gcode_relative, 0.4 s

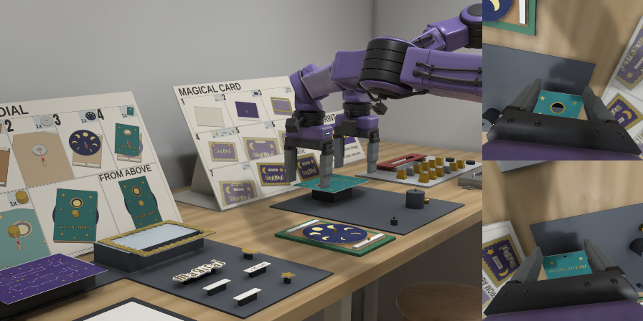R 540 -206 63, 0 0 -100, -97 24 0, 80. L 589 -10 63, 0 0 -100, 97 -25 0, 80. Camera 62 1436 411, 42 -88 -20, -90 -43 0

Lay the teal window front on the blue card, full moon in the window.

T1 G91 G1 X0.4 Y2.2 Z-17.6
T2 G91 G1 X-0.9 Y-0.4 Z-17.6 A0.7 B-0.2 C0.5 S79.9
